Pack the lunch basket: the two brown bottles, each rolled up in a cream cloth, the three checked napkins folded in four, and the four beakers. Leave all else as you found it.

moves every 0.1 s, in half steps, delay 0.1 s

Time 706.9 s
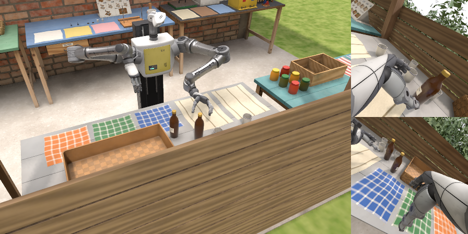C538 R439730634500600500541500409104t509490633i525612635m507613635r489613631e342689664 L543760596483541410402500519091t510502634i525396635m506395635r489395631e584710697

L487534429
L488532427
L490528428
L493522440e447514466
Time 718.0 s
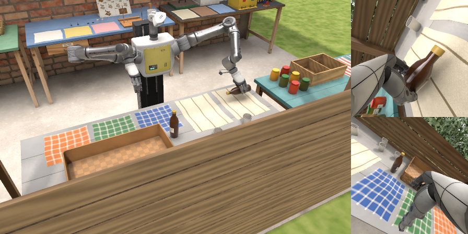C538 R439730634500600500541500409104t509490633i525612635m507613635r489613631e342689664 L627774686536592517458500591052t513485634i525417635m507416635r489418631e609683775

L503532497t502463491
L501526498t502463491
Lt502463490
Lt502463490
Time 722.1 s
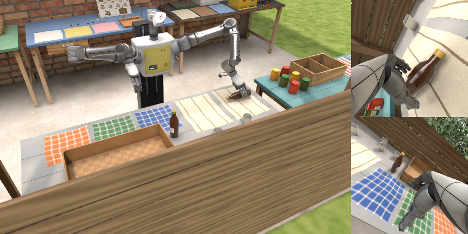C538 R439730634500600500541500409104t509490633i525612635m507613635r489613631e342689664 L625774685538591516459501591089t510502634i525396636m507396635r489396631e609683774

L453414481496496505500
L438428474492494509500
L429444469486490514500e491476482
L429454469480488517500
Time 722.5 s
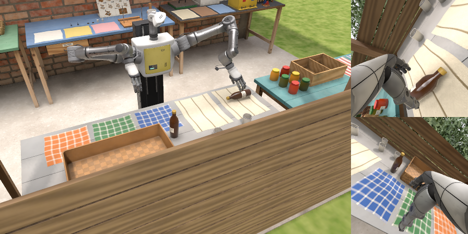C538 R439730634500600500541500409104t509490633i525612635m507613635r489613631e342689664 L613759680531594512455503589089t510502634i525396636m507396635r489396631e608679774

L435462471476486519500
L440470475475484521500
L444478476475484521500
L444480476473486519500
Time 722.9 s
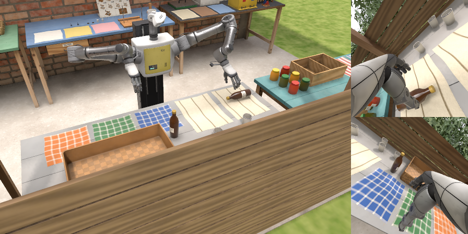C538 R439730634500600500541500409104t509490633i525612635m507613635r489613631e342689664 L600753673518598498445511583089t510502634i525396636m507396635r489396631e607677773

L446482478473486519500
L444484479475486521500
L446486478476486519500e497490476
L444488476476486519500e496488471
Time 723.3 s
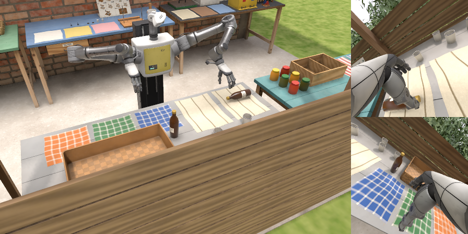C538 R439730634500600500541500409104t509490633i525612635m507613635r489613631e342689664 L588750667505598481435517574089t510502634i525396636m507396635r489396631e607676770

L443490475475486521500
L443492475475486521500
L440494475475484521500
L437494473473484519500
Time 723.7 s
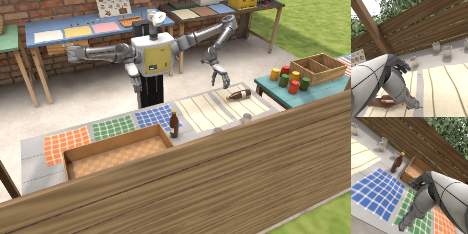C538 R439730634500600500541500409104t509490633i525612635m507613635r489613631e342689664 L576748661494593464425519563089t510502634i525396636m507396635r489396631e606675762

L432496469473486519500
L428498468475486521500e485496422
L422500463475486521500
L417500456476486519500
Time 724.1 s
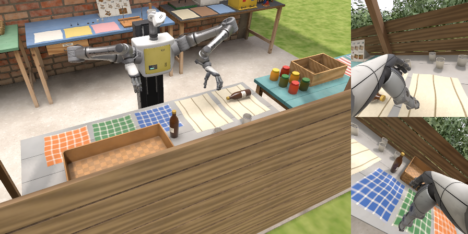C538 R439730634500600500541500409104t509490633i525612635m507613635r489613631e342689664 L561748653486584447416519551089t510502634i525396636m507396635r489396631e603675747

L416506450476486519500
L417510446476486519500e457522377
L420512443477486518500
L420510440479488516500
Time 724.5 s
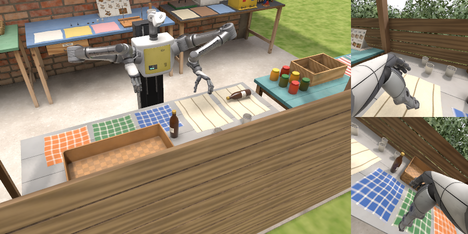C538 R439730634500600500541500409104t509490633i525612635m507613635r489613631e342688664 L544749641482572433409515539089t510502634i525396636m507396635r489396631e595679723

L423514440479488516500
L425516437479488516500
L426518435480488514500e432546406
L426520435481490513500
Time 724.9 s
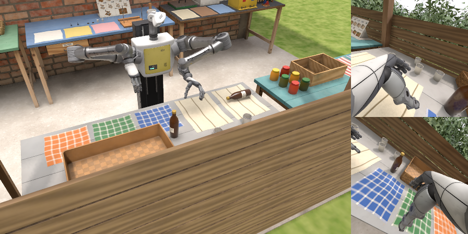C538 R439730634500600500541500409104t509490633i525612635m507613635r489613631e342689664 L528752627482560422405509530089t510502634i525396636m507396635r489396631e583688702

L428520434481490513500
L431522433483490514500
L432524435483492514500e428552439
L432524438484492513500e416528445
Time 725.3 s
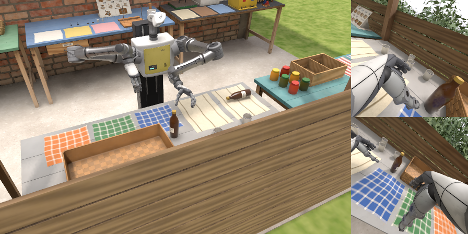C538 R439730634500600500541500409104t509490633i525612635m507613635r489613631e342689664 L513756612482548414402503522089t510502634i525396636m507396635r489396631e568698687

L446518449487494510500e421512457
L462510465490496505500e442504472
L484504484e468502486
L498500496
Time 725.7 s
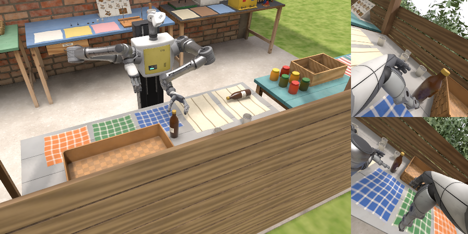C538 R439730634500600500541500409104t509490633i525612635m507613635r489613631e342688663 L504759604483541410402500518089t510502634i525396636m507396635r489396631e555699681

hold
hold
hold
hold
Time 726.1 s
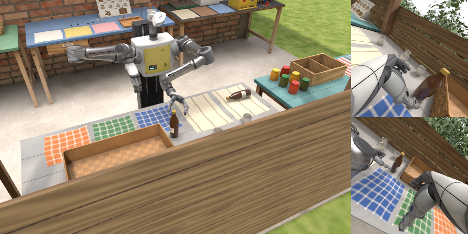C538 R439730634500600500541500409104t509490633i525612635m507613635r489613631e342688664 L504760604483541410402500519089t510502634i525396636m507396635r489396631e555699681

L502498504499500502500
L505498504
hold
hold
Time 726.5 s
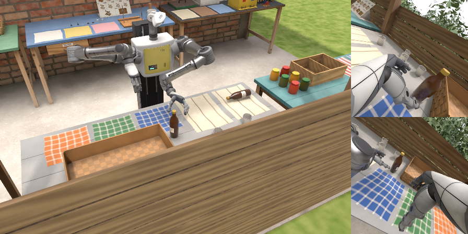C538 R439730634500600500541500409104t509490633i525612635m507613635r489613631e342688664 L505759604483541410402500519089t510502634i525396636m507396635r489396631e556699681

hold
L496506486
L493514465
L488524440
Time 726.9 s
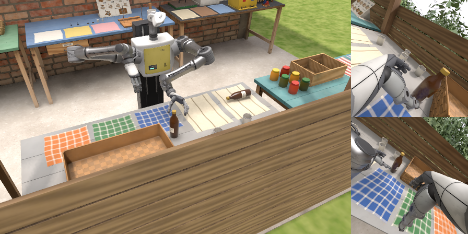C538 R439730634500600500541500409104t509490633i525612635m507613635r489613631e342688664 L504761600483541410402500519089t510502634i525396636m507396635r489396631e554701680

L485530427
L485536422e438522477
L486534423e434518479
L488522437498500499500e452526486
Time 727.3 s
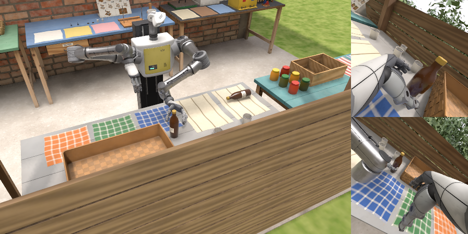C538 R439730634500600500541500409104t509490633i525612635m507613635r489613631e342688663 L501768584483540410402500519089t510502634i525396636m507396635r489396631e543706676

L492518459e469532490
L498508480
hold
hold
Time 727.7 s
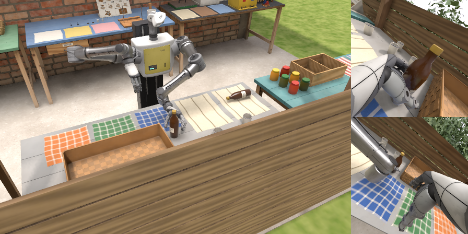C538 R439730634500600500541500409104t509490633i525612635m507613635r489613631e342688663 L500771578483540410402500518089t510502634i525396636m507396635r489396631e539710674

hold
Lt500499500i500501500m500501500r500502500
Lt501496500i500505500m500505500r500505500
Lr500505500
Lt501496500i500505500m500505500r500505500
